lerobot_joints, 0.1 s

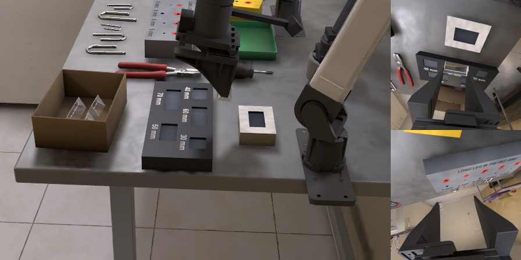R joints -22 -35 139 38 61 -19, 299 -319 112, 68 26 -69, -20 97 16, 75. L joints 24 -19 126 63 90 24, 222 209 90, 14 -6 -99, 1 100 -6, 49. Camera 259 1107 564, 1 -84 -54, -100 -3 3
{"right_j1.pos": -21.7, "right_j2.pos": -34.8, "right_j3.pos": 139.2, "right_j4.pos": 37.9, "right_j5.pos": 60.8, "right_j6.pos": -19.5, "right_grip.pos": 100, "left_j1.pos": 24.0, "left_j2.pos": -18.8, "left_j3.pos": 126.5, "left_j4.pos": 63.4, "left_j5.pos": 90.2, "left_j6.pos": 23.5, "left_grip.pos": 65}

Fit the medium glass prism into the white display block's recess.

{"right_j1.pos": -21.7, "right_j2.pos": -34.8, "right_j3.pos": 139.2, "right_j4.pos": 37.9, "right_j5.pos": 60.8, "right_j6.pos": -19.5, "right_grip.pos": 100, "left_j1.pos": 26.1, "left_j2.pos": -25.6, "left_j3.pos": 131.6, "left_j4.pos": 64.6, "left_j5.pos": 90.3, "left_j6.pos": 26.3, "left_grip.pos": 62}
